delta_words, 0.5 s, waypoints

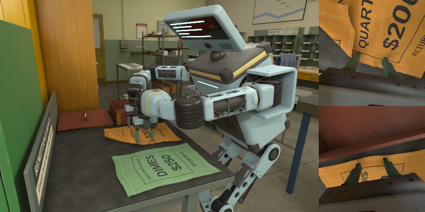R -131 454 1116, 0 100 0, 94 0 35, 62. L -63 454 924, 0 100 0, 94 0 34, 62. Base. Camera 468, 0 29 96, 100 -1 0

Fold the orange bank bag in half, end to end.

R down 4 cw 2 close 10 L right 1 down 4 away 1 cw 1 close 24 B500500500
